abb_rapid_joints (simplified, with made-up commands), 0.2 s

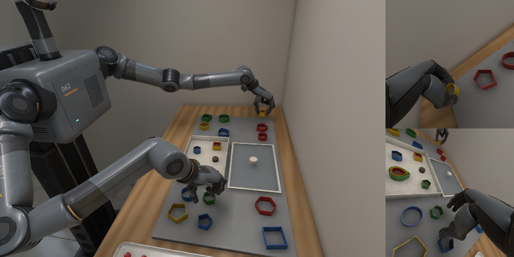R joints 24 47 -32 114 51 -66 6, 563 -143 82, 0 -1 -100, 74 67 -1, 57, tips 17 10 124, 27 83 125, 6 84 124, -13 40 66. L joints 50 33 -8 42 37 -56 -6, 756 439 67, 1 0 -100, -100 -2 -1, 27, tips 16 -23 124, 25 -66 125, 6 -66 124, -13 -40 60. Torso joints 666. Base. Camera 671 -593 606, -23 82 -53, 97 22 -9
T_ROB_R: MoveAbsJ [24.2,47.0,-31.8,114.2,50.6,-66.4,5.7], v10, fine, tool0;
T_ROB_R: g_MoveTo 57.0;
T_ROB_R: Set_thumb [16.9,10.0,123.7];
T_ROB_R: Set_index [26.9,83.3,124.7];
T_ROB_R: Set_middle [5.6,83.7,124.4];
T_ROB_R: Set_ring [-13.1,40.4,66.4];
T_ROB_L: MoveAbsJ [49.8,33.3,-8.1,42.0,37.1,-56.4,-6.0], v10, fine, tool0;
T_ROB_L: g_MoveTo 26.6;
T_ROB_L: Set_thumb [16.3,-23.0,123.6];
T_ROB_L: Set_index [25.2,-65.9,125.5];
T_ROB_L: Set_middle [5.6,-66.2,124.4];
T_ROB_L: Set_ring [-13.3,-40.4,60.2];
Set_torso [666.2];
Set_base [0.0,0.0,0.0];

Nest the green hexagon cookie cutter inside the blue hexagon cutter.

T_ROB_R: MoveAbsJ [24.7,46.7,-32.3,113.8,51.3,-66.2,4.4], v30, fine, tool0;
T_ROB_R: g_MoveTo 57.2;
T_ROB_R: Set_thumb [17.0,9.6,123.7];
T_ROB_R: Set_index [27.3,83.5,124.7];
T_ROB_R: Set_middle [5.6,84.0,124.4];
T_ROB_R: Set_ring [-13.3,40.5,65.8];
T_ROB_L: MoveAbsJ [44.2,33.2,-6.6,54.0,36.3,-61.7,-4.4], v300, fine, tool0;
T_ROB_L: g_MoveTo 11.8;
T_ROB_L: Set_thumb [17.3,-34.0,121.6];
T_ROB_L: Set_index [24.2,-59.0,123.9];
T_ROB_L: Set_middle [5.6,-62.7,123.4];
T_ROB_L: Set_ring [-13.2,-40.9,58.1];
